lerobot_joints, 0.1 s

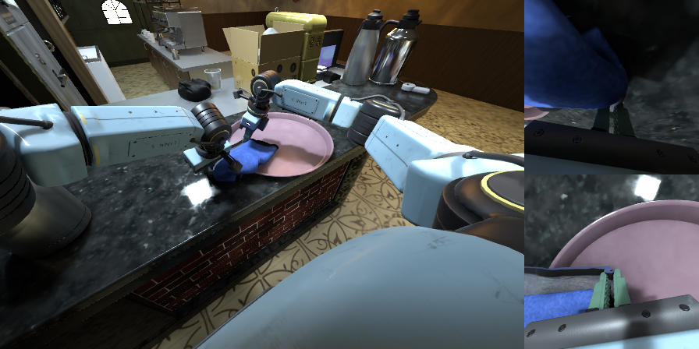R joints 68 50 -63 80 -102 77 -7, 574 -318 1022, 28 20 -94, 55 -84 -2, 9. L joints 98 -17 -114 62 -97 69 94, 512 -138 1018, 43 6 -90, -18 98 -2, 8. Torso joints 364. Camera 86 -46 1398, 58 -40 -71, -57 -82 0
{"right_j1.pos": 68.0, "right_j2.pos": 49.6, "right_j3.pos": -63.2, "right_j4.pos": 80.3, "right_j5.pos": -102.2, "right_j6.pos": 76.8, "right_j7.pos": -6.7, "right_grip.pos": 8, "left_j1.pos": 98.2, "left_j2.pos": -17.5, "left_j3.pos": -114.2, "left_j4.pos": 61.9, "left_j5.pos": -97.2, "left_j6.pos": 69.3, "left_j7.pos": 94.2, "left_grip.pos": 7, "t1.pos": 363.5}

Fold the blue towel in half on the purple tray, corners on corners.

{"right_j1.pos": 68.8, "right_j2.pos": 49.9, "right_j3.pos": -63.3, "right_j4.pos": 80.4, "right_j5.pos": -102.7, "right_j6.pos": 77.7, "right_j7.pos": -6.5, "right_grip.pos": 4, "left_j1.pos": 98.9, "left_j2.pos": -17.2, "left_j3.pos": -113.8, "left_j4.pos": 62.1, "left_j5.pos": -96.2, "left_j6.pos": 70.8, "left_j7.pos": 93.7, "left_grip.pos": 5, "t1.pos": 363.3}
